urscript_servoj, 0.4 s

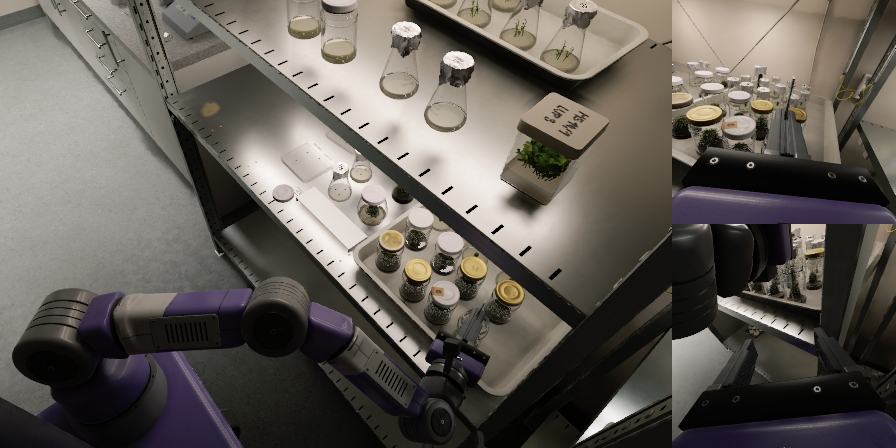R joints 47 44 -2 113 84 61 10, 451 -295 67, 71 64 -31, 67 -74 -1, 80. L joints -33 90 20 58 46 -87 124, 614 -182 158, 95 31 -6, 31 -95 -1, 3. Torso joints 330. Camera 161 -309 952, 39 47 -79, 77 -64 1
servoj([0.8166, 0.7658, -0.0382, 1.9723, 1.4580, 1.0574, 0.1734]) # right
rq_move(38) # right
servoj([-0.5845, 1.5784, 0.3573, 1.0111, 0.7966, -1.5195, 2.1639]) # left
rq_move(248) # left
set_torso([0.330])

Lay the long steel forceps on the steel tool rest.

servoj([-0.5781, 1.5656, 0.3722, 1.0164, 0.8104, -1.5067, 2.1546]) # left
rq_move(255) # left
